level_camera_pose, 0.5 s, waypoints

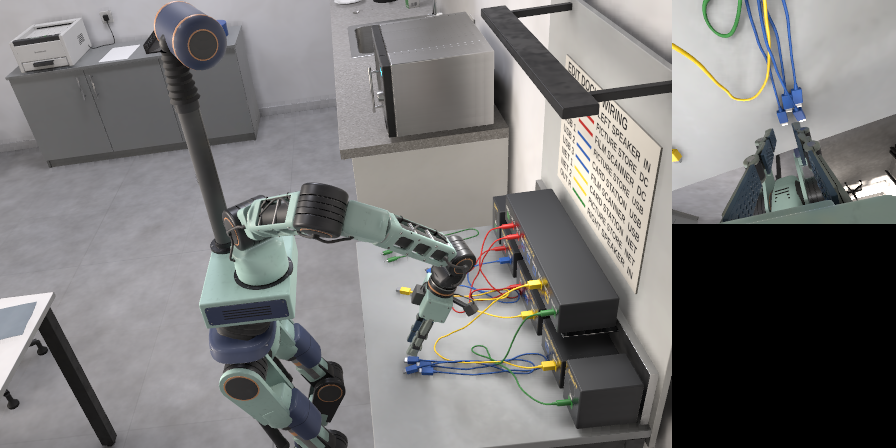R 43 1092 1086, -38 92 5, -12 1 -99, 31. Base. Camera 1160, -8 55 83, 99 13 0
R511773522462592505488501401031 B500500500

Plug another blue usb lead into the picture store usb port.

R508783524463593504489500401031
